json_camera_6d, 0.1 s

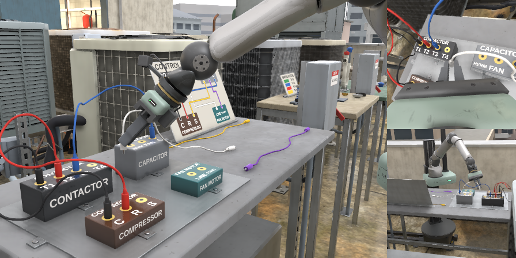R -140 21 752, -68 71 18, 19 -7 98, 11. Base. Camera 328, 1 -97 -25
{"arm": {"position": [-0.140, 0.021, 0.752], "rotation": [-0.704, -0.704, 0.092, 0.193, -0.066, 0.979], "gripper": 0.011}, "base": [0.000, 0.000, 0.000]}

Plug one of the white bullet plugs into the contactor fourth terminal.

{"arm": {"position": [-0.178, 0.026, 0.743], "rotation": [-0.702, -0.708, -0.083, 0.106, -0.219, 0.970], "gripper": 0.000}, "base": [0.000, 0.000, 0.000]}
